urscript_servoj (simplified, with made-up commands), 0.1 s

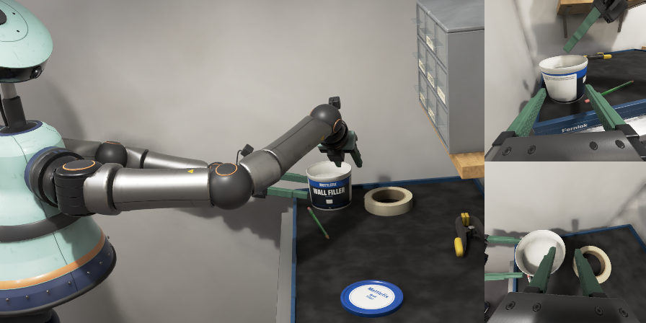R joints 85 55 -74 62 99 -58 154, 661 -373 963, 63 33 -70, 47 -88 1, 38. L joints 69 -15 -88 39 123 2 127, 611 -270 892, 57 -80 -16, -81 -58 0, 80. Torso joints 262. Camera -480 -1430 1580, 57 74 -35, 75 -65 -12
right: servoj([1.4884, 0.9545, -1.2869, 1.0886, 1.7361, -1.0077, 2.6930])
right: rq_move(133)
left: servoj([1.1988, -0.2678, -1.5283, 0.6891, 2.1541, 0.0361, 2.2200])
left: rq_move(0)
set_torso([0.262])

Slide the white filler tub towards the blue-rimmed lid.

right: servoj([1.4673, 0.9329, -1.2864, 1.0656, 1.7337, -0.9860, 2.6816])
left: servoj([1.1960, -0.2694, -1.5221, 0.6856, 2.1497, 0.0328, 2.2178])
